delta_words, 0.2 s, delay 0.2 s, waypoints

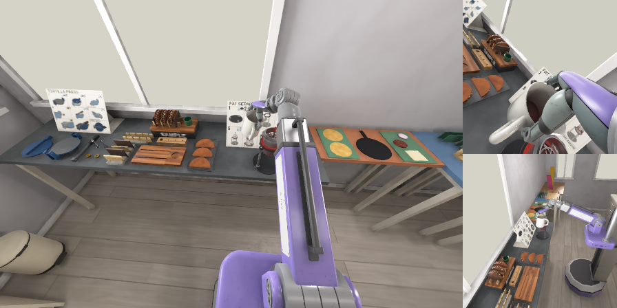R 104 453 628, -19 98 11, -35 -18 92, 92, tips 15 -6 122, 21 105 118, 4 98 123, -12 94 120, -28 94 102. Base. Head 5 48. Camera 780, 0 74 67, 100 0 0

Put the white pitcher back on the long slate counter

R right 50 up 87 away 1 tipaway 13 ccw 7 tipright 3 close 16t501540499i498484504m501483500r500495500l500500500 B500500500
